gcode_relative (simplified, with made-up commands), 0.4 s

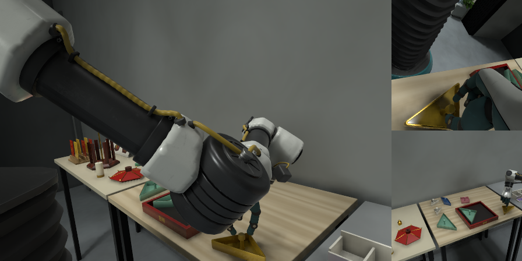R 357 -421 56, 0 0 -100, -8 100 0, 12, tips 15 27 124, 15 66 126, 6 43 74, -10 41 66, -22 40 59. Base. Camera -221 -481 408, 95 25 -17, 24 -97 -9

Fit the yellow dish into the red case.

G91 G1 X-0.1 Y-0.3 Z-6.9 A0.0 B-0.4 C0.0 S2.0
M100 (thumb) 0.2 4.8 0.0
M100 (index) 1.1 -6.1 0.1
